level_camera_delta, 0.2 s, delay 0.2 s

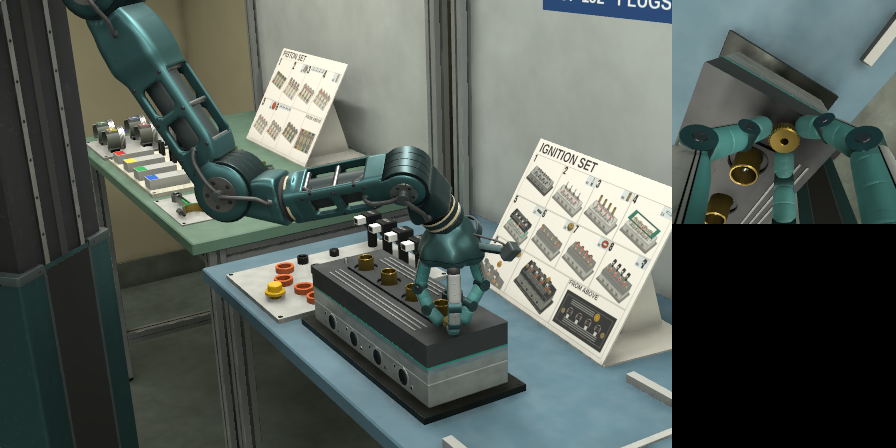R 136 592 1263, 0 100 -1, -88 -1 -47, 25, tips 0 -21 152, 18 10 152, -18 10 152. Base. Camera 715, -2 33 95, 100 6 0

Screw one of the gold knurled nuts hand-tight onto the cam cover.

R501500499501395500501t500499500i499500499m500500500 B500500500
